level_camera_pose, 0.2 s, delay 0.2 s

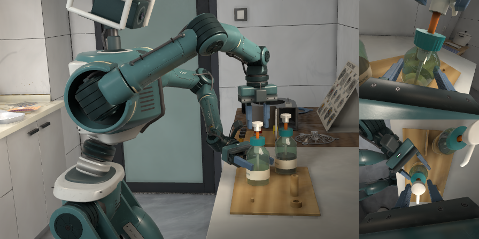R 224 361 1498, 0 100 -1, 99 0 12, 40. L 227 484 1489, 57 16 -80, -81 0 -58, 76. Base. Camera 557, -1 22 98, 100 5 0
R556590624500600499599500512040 L557621622557516420419500442076 B500500500

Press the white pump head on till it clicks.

R556589624501600499599499512050 L557621623557516420419500442096
